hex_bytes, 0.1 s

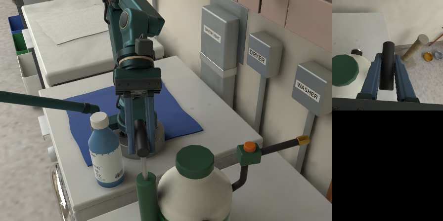R -60 412 454, 4 66 -75, -98 -10 -15, 21. Camera 702, -3 59 80, 100 4 0

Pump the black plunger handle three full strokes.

7C77F282E800800800FF4
